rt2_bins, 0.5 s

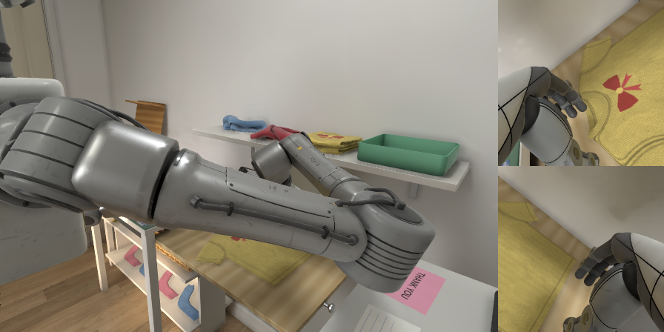R 610 -158 911, 0 0 -100, 100 8 0, 54, tips 13 16 134, 25 87 136, 6 86 135, -11 86 131. L 619 161 799, 0 0 -100, -100 -3 0, 59, tips 13 -15 134, 25 -89 136, 6 -90 135, -11 -89 131. Base. Camera 2 -589 1299, 70 66 -29, 69 -72 2

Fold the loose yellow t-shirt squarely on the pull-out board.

0 135 131 64 128 128 123 139 128 130 128 128 125 128 128 127 128 128 128 128 127 117 118 128 128 128 128 129 130 128 128 129 128 128 130 128 128 130 128 128 128 128
